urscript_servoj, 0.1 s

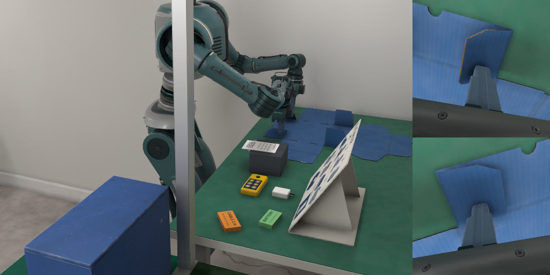R joints 58 7 -90 91 57 -75 98, 370 90 20, 5 20 -98, 23 95 21, 0. L joints 21 40 -26 106 54 -102 20, 406 256 49, -3 -14 -99, 21 97 -14, 0. Torso joints 438. Base. Camera 382 -1747 753, -15 91 -39, 99 17 0
servoj([1.0188, 0.1243, -1.5677, 1.5825, 0.9905, -1.3076, 1.7114]) # right
rq_move(255) # right
servoj([0.3595, 0.7013, -0.4455, 1.8509, 0.9398, -1.7783, 0.3508]) # left
rq_move(255) # left
set_torso([0.438])
set_base([0.000, 0.000, 0.0000])

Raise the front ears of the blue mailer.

servoj([1.0145, 0.1226, -1.5718, 1.5735, 0.9881, -1.3019, 1.7080]) # right
rq_move(254) # right
servoj([0.3259, 0.6811, -0.4517, 1.8081, 0.9533, -1.7070, 0.3237]) # left
set_base([0.000, 0.000, 0.0002])
